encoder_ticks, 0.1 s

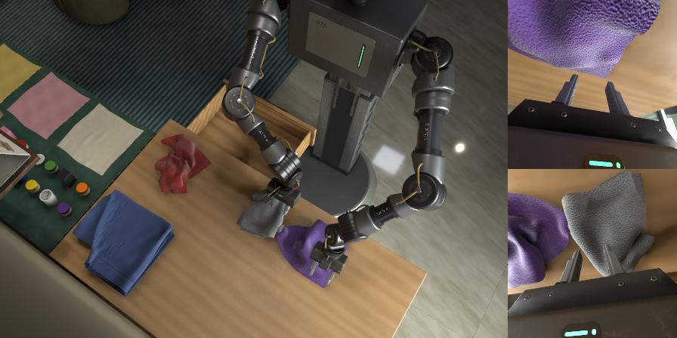R joints 70 -8 -110 69 -64 -24 -14, 502 32 866, 21 0 -98, 0 -100 0, 40. L joints 69 29 -113 73 -33 -27 -49, 633 274 846, 45 2 -89, -4 100 0, 51. Torso joints 894. Base. Camera 1091 356 2482, -37 -27 -89, -55 84 -3
2844,1961,793,2828,1324,1773,1893,40,2835,2383,766,2881,1671,1738,1485,51,894,0,0,2048

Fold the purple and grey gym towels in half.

2871,2001,809,2904,1320,1764,1898,40,2819,2371,766,2855,1691,1732,1485,51,894,0,0,2048
